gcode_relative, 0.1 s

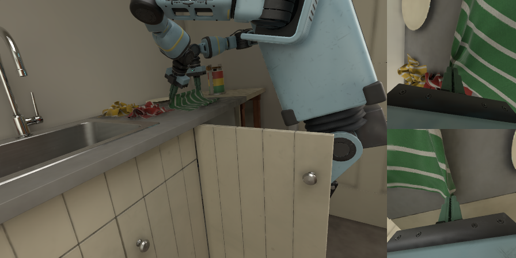R 562 -187 977, 1 -9 -100, 100 -4 1, 3. L 561 61 974, 55 -11 -82, -83 1 -56, 2. Base. Camera -90 838 1064, 56 -79 -26, -83 -55 -12

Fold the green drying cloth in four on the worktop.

T1 G91 G1 X-1.6 Y0.3 Z-0.7 A0.0 B0.0 C0.0 S0.0
T2 G91 G1 X-1.2 Y0.4 Z-4.8 A0.0 B1.4 C0.0 S0.0
